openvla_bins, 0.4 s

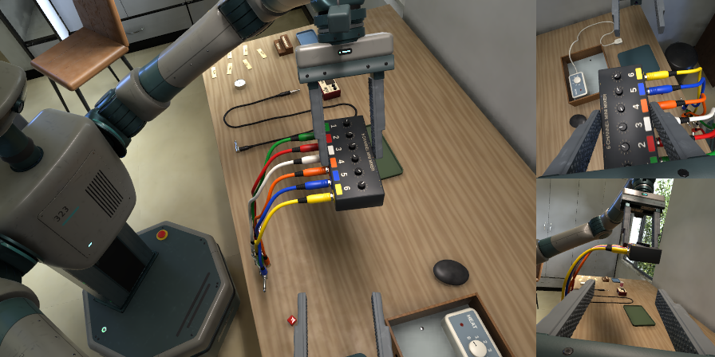R 97 171 518, 4 -82 58, 99 -5 -15, 88. L 127 -39 583, 15 92 37, -99 13 9, 70. Camera 1601, -14 -58 -80

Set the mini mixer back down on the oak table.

128 127 128 128 128 128 175 169 103 180 124 117 115 118
